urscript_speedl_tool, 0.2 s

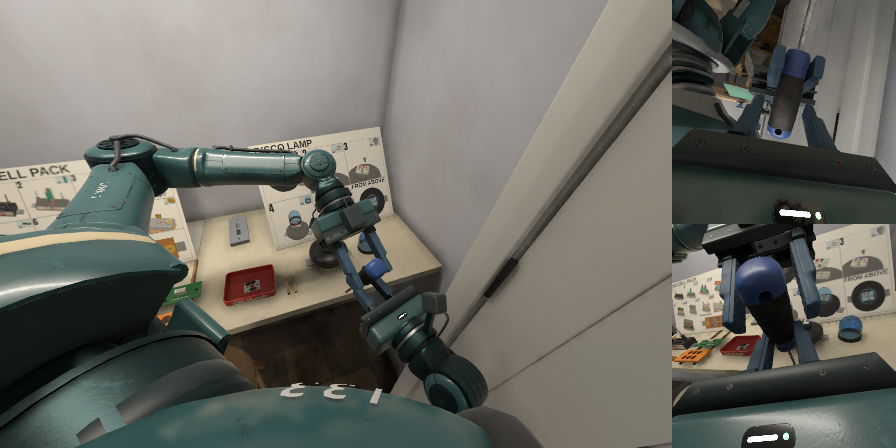R 45 355 263, -54 0 84, 84 0 54, 27. L 60 311 238, 45 57 -69, 84 0 55, 53. Base. Head 33 40. Camera 495, 0 64 77, 100 0 0

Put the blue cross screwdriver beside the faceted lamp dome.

speedl(in_tool([0.000, 0.000, 0.000, 0.00, 0.00, 0.00]), a=5) # right
rq_move(255) # right
speedl(in_tool([0.000, 0.002, -0.007, -0.01, -0.61, -0.01]), a=5) # left
rq_move(133) # left
set_base([0.000, 0.000, 0.00])
set_head([0.00, 0.00])
